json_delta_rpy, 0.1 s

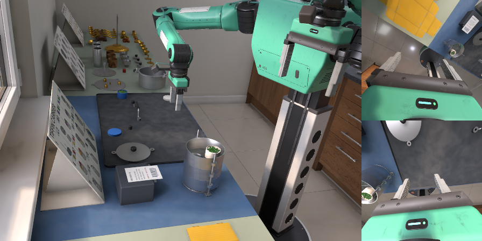R 416 -258 958, -1 0 -100, -32 -95 0, 67. L 532 331 1287, 0 -1 -100, 0 -100 1, 110. Base. Camera 1168 691 1504, -57 -68 -46, -80 60 10

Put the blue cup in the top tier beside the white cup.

{"right": {"position": {"x": -1.1, "y": -24.6, "z": -2.3}}}
